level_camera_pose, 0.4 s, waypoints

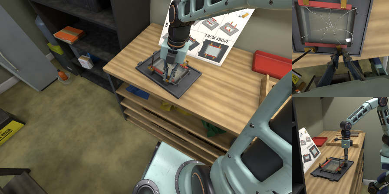R 111 446 393, 1 100 -1, 91 -1 -41, 15. Base. Head 30 58. Camera 1393, 0 85 53, 100 0 0
R528611348501600499591499459015 B500500500 E500500

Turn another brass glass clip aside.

R528612348501600499596499527000
